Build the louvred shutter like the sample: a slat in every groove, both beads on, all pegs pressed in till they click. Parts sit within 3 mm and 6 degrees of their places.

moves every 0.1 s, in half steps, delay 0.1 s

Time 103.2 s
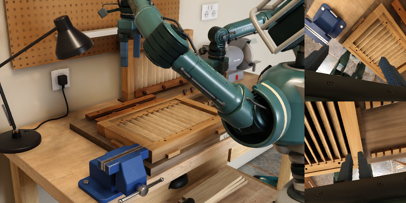C521 R561614588500600501570500571013e631546612 L484568518499600500526500597110e508542452

B506530563
B506532568
B506533570
R500500500 B507533569
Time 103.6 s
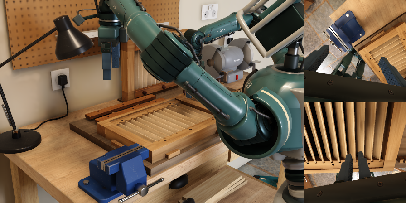C521 R535614568500600501556499583013e600546605 L473568485499600500507500600110e508542425

B506530565
B505526557
B504521545
B504515532
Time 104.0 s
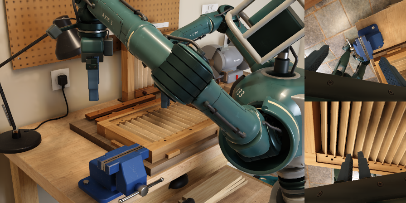C521 R512614543500600501538499592013e568546592 L467568449499600500487500599110e514542397

B502509518
hold
hold
hold
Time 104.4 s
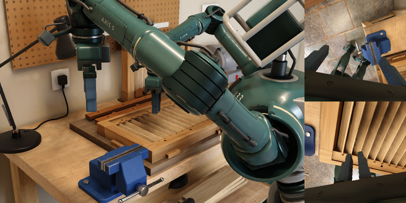C521 R506614534500600501532499595013e558546586 L467568437499600500481500598110e517542388

hold
hold
hold
hold
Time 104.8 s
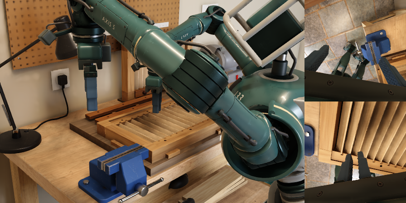C521 R506614534500600501532499595013e559546586 L467568437499600500481500598110e517542389

R496502513500510500534
R491506527500520500500
R488508536500530500500
R485510542500536500500
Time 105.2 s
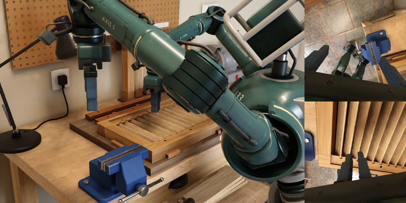C521 R505615538500600501542500591013e560546588 L467568437499600500481500598110e517542389

R484510544500538500500
R484510544500538500500
R485510542500538500500e509500506
R487510542500538500500
